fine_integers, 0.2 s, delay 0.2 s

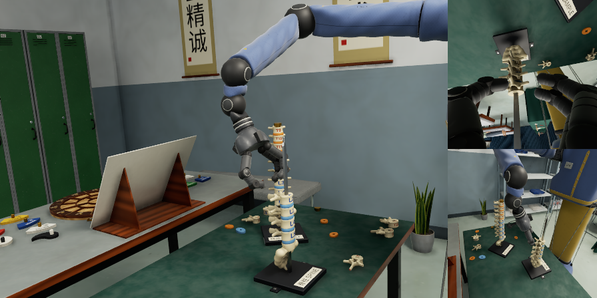R 649 110 270, -44 12 -89, -48 -87 11, 48, tips 0 -36 159, 15 34 160, -15 34 160. Base. Camera 304 1236 596, 39 -90 -18, -92 -38 -7
64922,10997,26966,-29450,7992,7294,4770,0,-3615,15899,1517,3448,16008,-1517,3363,15968,0,0,0

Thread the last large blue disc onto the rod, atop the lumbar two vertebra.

72565,4222,23796,-29070,9276,7409,4801,0,-3606,15902,1517,3459,15998,-1517,3348,15962,4,-3,0
